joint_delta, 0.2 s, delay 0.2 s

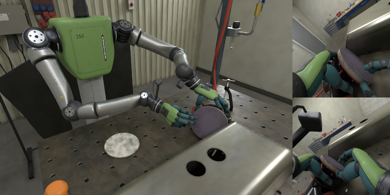R joints 35 -4 -59 79 -30 -46 136, 616 204 101, 48 81 -34, 87 -50 4, 25, tips 15 26 125, 24 66 125, 6 66 125, -10 40 66, -22 39 59. L joints 54 46 -61 98 21 -76 72, 647 288 99, 19 6 -98, -90 -39 -20, 96, tips 19 16 122, 21 -104 125, 3 -112 123, -13 -108 121, -27 -95 107. Camera 1013 -330 544, -71 52 -47, 60 80 -2

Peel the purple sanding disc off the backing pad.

R540518463483520497544489t500502499i500500500m500499500r500500500l500500500 L496498498497491505506498t495472503i499524504m501523502r500505501l500498499
